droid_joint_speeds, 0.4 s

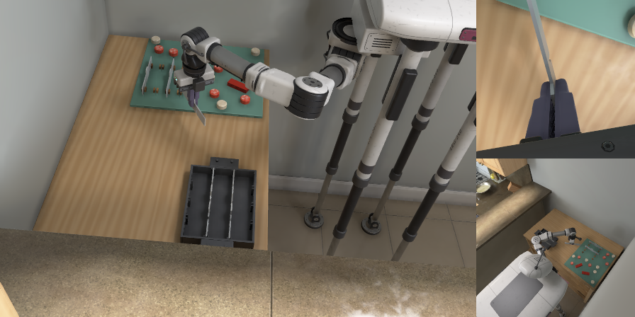R joints -69 105 87 109 75 87 20, 700 106 99, 2 -1 -100, -87 -50 -1, 2. Torso joints 598. Base. Camera 602 1287 1140, -4 -68 -74, -100 -3 8

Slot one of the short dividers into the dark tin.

[-0.47, -0.01, 0.01, -0.06, 0.01, 0.00, -0.07, 1.00, 0.000, 0.000, 0.000, 0.000]
